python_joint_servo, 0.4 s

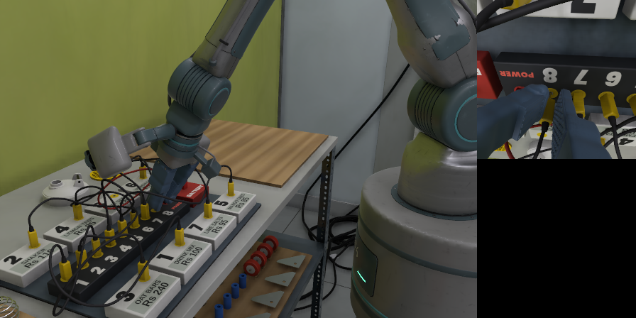R joints -10 26 122 -57 20 100, 563 19 915, 38 -23 -90, 60 80 5, 10. Torso joints 164. Base. Camera 395 750 1283, 2 -93 -36, -100 -2 0
arm.servo_j([-0.170, 0.454, 2.137, -0.997, 0.349, 1.745])
arm.gripper.move(0.010)
torso.move(0.164)
base.move(0.000, 0.000, 0.000)

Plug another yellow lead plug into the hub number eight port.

arm.servo_j([-0.167, 0.467, 2.137, -1.024, 0.341, 1.771])
arm.gripper.move(0.000)
